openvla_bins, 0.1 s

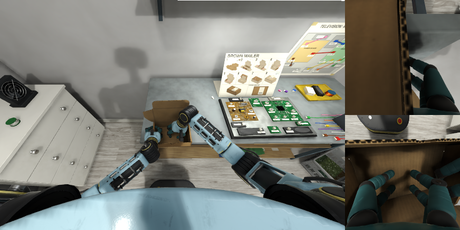R 11 114 701, -28 54 80, -96 -14 -24, 30, tips 18 -24 132, 19 23 131, -19 23 131, -19 -24 132. L -113 92 704, -8 -31 95, -100 0 -8, 6, tips 18 7 129, 19 -15 128, -19 -12 129, -19 9 130. Base. Head 0 56. Camera 669, 0 -56 -83

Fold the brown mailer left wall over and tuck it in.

128 128 128 128 128 128 89 128 128 128 128 128 128 128 128 128 128 128 128 128 128 128 128 128 128 0 128 128 128 128 128 128 128 128 128 128 128 128 128 128 128 128 128
